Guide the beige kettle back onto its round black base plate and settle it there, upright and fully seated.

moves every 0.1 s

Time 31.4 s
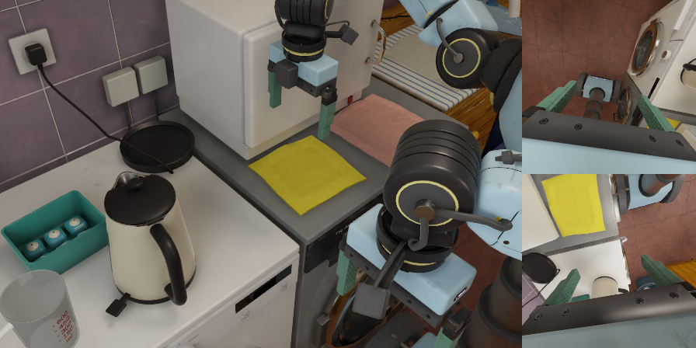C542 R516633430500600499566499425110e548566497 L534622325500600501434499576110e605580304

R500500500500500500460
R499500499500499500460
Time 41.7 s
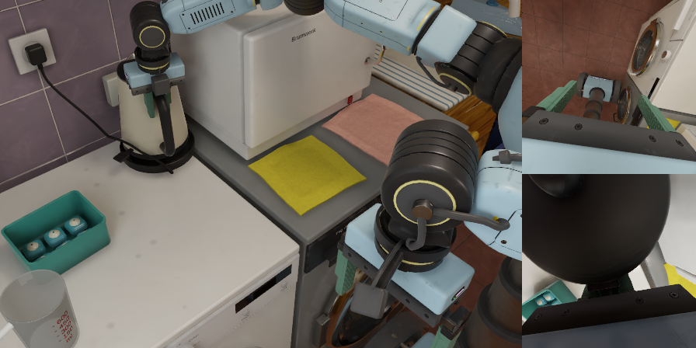C542 R444663478494599513590500544023e520590480 L534622325500600501434499576110e605580304

Re500498499
R500495500503500502500
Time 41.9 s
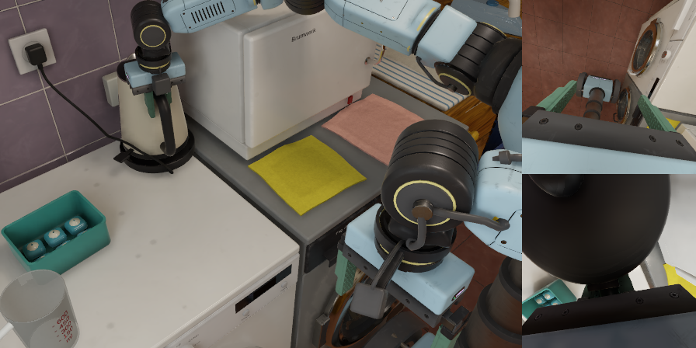C542 R445663478493599512589500545023e520590480 L534622325500600501434499576110e605580304

hold
R499495499
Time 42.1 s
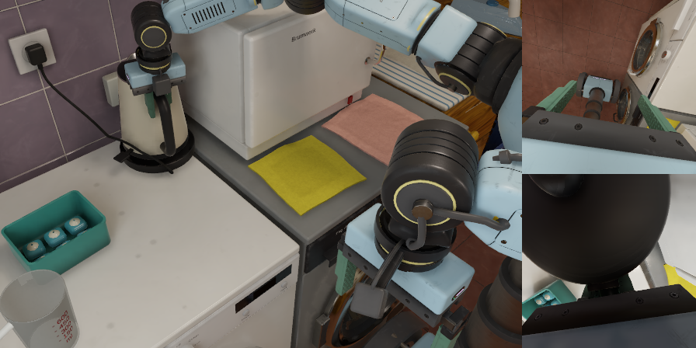C542 R445663478493599513589500545023e521590480 L534622325500600501434499576110e605580304

hold
hold
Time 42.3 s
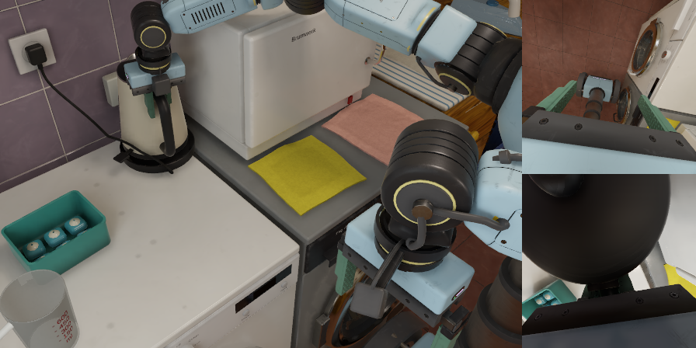C542 R444663478493599513589500545023e520590480 L534622325500600501434499576110e605580304

hold
R500494500
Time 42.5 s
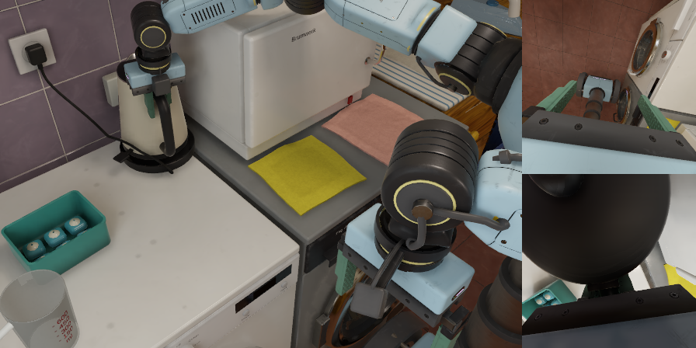C542 R444663478493599513589500545023e520590480 L534622325500600501434499576110e605580304

R500493500
hold
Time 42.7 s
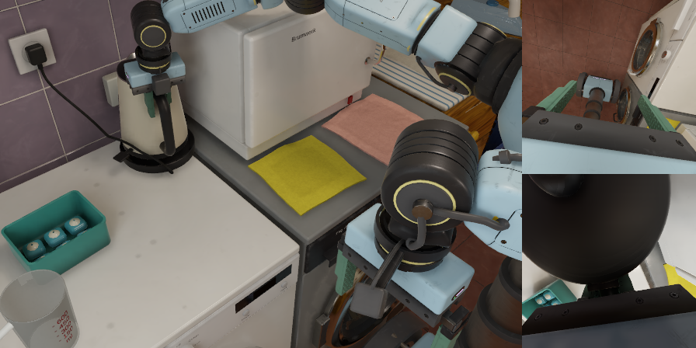C542 R444663478493599513589500545023e520590480 L534622325500600501434499576110e605580304

hold
hold
